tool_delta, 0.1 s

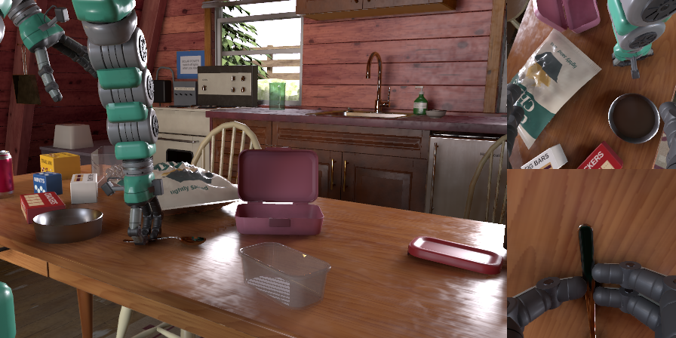R -217 321 953, 7 100 4, 15 -5 99, 4, tips 0 -13 128, 12 9 130, -12 9 130. L -368 -6 1024, 56 82 14, -29 35 -89, 126, tips 0 75 145, 12 -74 147, -12 -74 147. Camera 321, 0 17 99, 100 -1 0

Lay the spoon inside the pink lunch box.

R499501490500500500496t500505497i500495497m500495497 L500500500
